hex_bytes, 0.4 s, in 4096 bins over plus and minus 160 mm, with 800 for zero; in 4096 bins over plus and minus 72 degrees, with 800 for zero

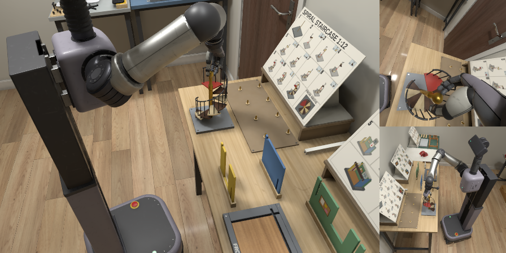R 46 631 994, -21 91 -37, 46 42 78, 31, tips 13 17 105, 20 61 105, 5 62 106, -9 34 55. Base. Camera 856, -3 67 74, 100 5 0

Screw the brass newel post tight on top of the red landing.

8008027FD7FD7F7800BA17FF8458007FF7C280A8007BA800800800800800800800
